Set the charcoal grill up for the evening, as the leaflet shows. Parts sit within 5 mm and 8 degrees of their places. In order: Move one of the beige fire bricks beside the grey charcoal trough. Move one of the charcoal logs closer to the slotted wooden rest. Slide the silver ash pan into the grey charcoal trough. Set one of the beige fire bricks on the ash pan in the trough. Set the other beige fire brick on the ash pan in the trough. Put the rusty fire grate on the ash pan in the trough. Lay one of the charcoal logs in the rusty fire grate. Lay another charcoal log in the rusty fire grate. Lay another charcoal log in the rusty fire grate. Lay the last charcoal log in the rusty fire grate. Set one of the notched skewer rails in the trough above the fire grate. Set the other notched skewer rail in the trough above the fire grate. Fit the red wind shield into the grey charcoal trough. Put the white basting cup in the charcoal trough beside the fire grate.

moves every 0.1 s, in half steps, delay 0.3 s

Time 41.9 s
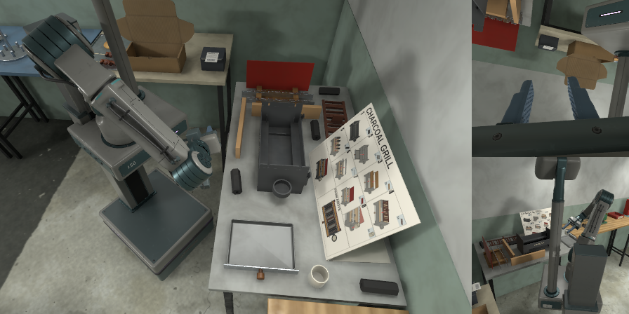C550 R477648400496543590405525483041e416572382

R509524517470448493500
R511524516470450493500e538500522
R513524514472450491500
R512524512472450491500
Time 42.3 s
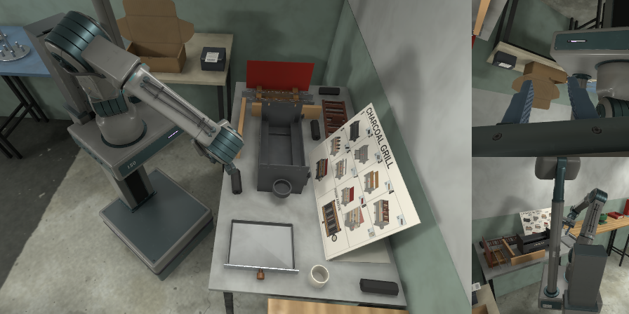C550 R478653403469561572419523446041e425572386

R515524514476448488500
R517522517479446485500
R517522517488446480500
R519522517496448476500
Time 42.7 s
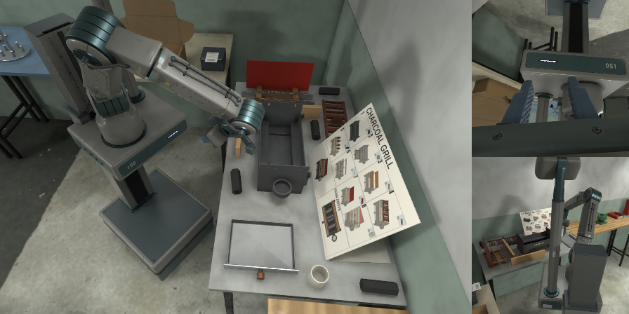C550 R481658406451575544445513418041e432572391

R520522519504448475500
R522520521510448474500
R522520523514450473500
R522520523516450473500e492502489
